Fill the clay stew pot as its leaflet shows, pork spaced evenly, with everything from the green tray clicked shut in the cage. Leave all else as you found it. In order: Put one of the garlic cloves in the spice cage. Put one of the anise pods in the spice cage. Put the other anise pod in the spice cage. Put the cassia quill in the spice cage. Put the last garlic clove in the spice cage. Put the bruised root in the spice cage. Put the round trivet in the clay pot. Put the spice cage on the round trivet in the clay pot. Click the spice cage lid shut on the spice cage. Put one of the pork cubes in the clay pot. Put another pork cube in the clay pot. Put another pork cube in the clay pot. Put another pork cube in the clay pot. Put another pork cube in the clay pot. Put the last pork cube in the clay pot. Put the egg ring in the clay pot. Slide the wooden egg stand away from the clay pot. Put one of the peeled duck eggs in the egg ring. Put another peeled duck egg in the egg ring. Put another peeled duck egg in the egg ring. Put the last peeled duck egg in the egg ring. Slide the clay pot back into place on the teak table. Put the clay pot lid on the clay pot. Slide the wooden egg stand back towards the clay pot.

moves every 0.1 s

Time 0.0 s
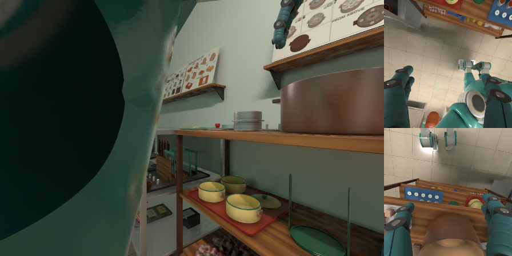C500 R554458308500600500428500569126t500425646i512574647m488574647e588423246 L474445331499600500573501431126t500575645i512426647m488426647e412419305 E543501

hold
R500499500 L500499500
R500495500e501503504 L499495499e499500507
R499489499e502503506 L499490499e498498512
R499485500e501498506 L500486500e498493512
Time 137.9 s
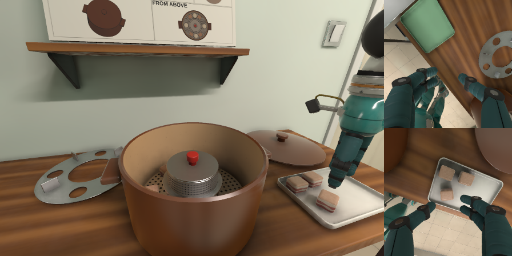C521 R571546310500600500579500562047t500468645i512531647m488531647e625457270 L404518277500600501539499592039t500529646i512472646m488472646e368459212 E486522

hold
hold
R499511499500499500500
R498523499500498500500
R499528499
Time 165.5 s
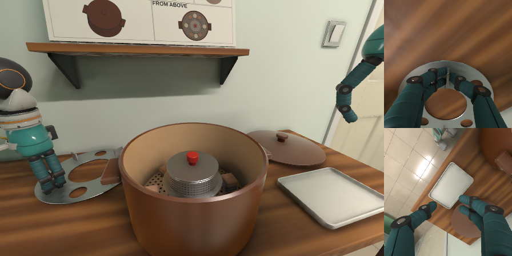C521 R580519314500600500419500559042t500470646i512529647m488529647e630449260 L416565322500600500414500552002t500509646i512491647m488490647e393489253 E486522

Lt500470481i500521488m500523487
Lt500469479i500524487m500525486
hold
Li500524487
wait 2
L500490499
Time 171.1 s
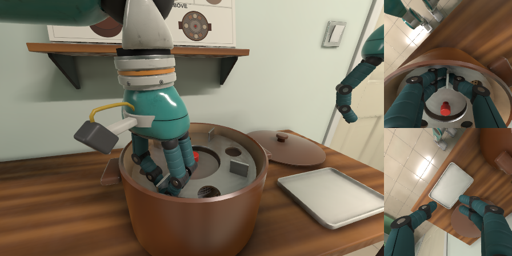C521 R580519314500600500419500559042t500470646i512529647m488529647e630449261 L489542297503600506414500550000t500506644i512492646m488492646e416481269 E486522

hold
hold
hold
L500498500
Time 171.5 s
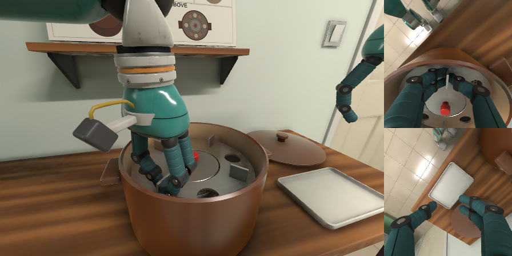C521 R580519314500600500419500559042t500470646i512529647m488529647e630449260 L488541297502600505414499550000t500506645i512492646m488492646e417481269 E486522

hold
hold
L499500499
L499501498
L499503499
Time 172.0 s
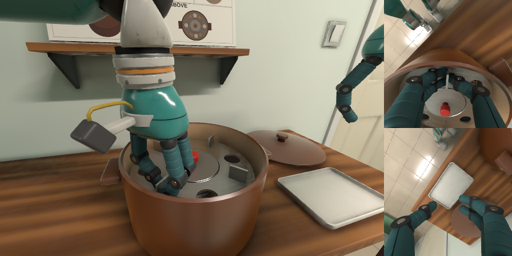C521 R580519314500600500419500559042t500470646i512529647m488529647e630449260 L488542296502600505414499550000t500506645i512492646m488492646e416481269 E486522

L500504500
L500505500
L500505500
L500505501
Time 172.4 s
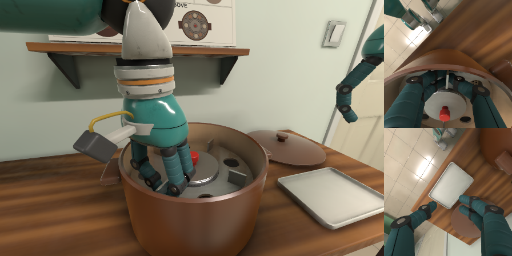C521 R580519314500600500419500559042t500470646i512529647m488529647e630449260 L488544296502600505414499550000t500506645i512492645m488492646e416482269 E486522

L500505500
L500505500
L500505500
L500505500
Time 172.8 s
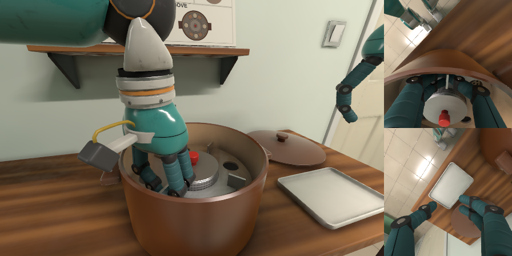C521 R580519314500600500419500559042t500470646i512529647m488529647e630449260 L488547296502600505414499550000t500506645i512492645m488492646e416484269 E486522

L500505500
L500505500
L500505500
L501505500
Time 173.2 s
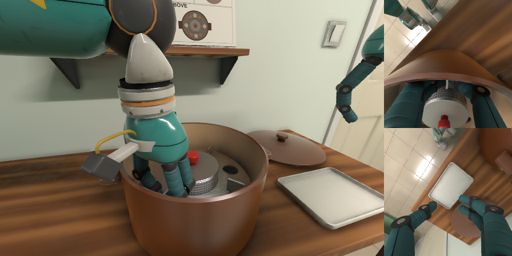C521 R580519314500600500419500559042t500470646i512529647m488529647e630449260 L488549296502600505414499550000t500506645i512492646m488492646e416485268 E486522

L501504500
L500503500
hold
L500499500
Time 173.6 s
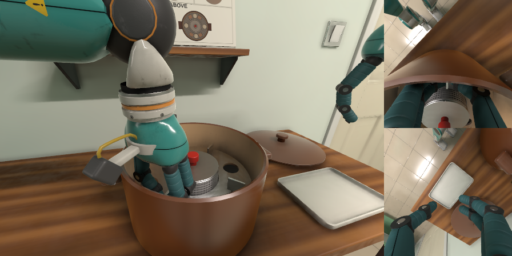C521 R580519314500600500419500559042t500470646i512529647m488529647e630449260 L488550296503600506414499550000t500506645i512492646m488492646e416486268 E486522

hold
L500500500
hold
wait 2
R498500501500501500500 Lt500473483i500522489m500526484
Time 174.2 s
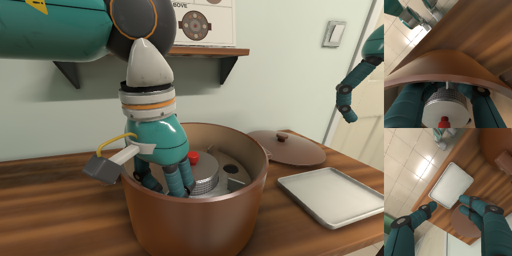C521 R580519314500600500419500559042t500470646i512529647m488529647e630449260 L488550296503600506414500550000t500506645i512492646m488492646e417486268 E486522

R488499507502509502500t500492500i500509500m500508500 L500501500500500500500t500486493i500511495m500513493
R476497514504518503500t500483500i500517500m500517500 L500498500t500501500i500500501m500500501
R467497519506527504500t500476500i500524500m500524500 L500485500t500502500i500498500m500498500
R463497521507533506500t500475499i500526499m500527499 L499469500t500502500i500497500m500497500
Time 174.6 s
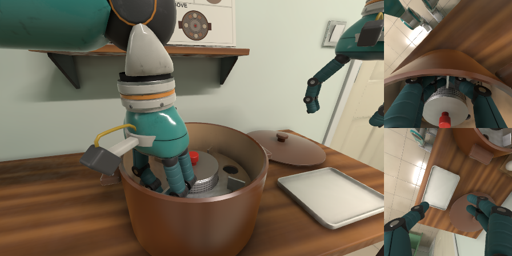C521 R569518321496600507441492580081t500450646i512548647m488548648e627450266 L488546296503600505414500550002t500510645i512490646m488490647e417484269 E486522

R461496521507538507500t500473499i500526499m500527499 L496454500500499500500t500502499i500496499m500496499
R461496521506542509500t500479499i500517500m500517500 L490447500499498500500t500506500i500494500m500495500
R462496521505544510500t500486499i500513499m500513499e482501521 L475451501499497500500t500506500i500496500
R464495520505544511500i500507500e481499520 L459460502499496500500t500505501i500497501
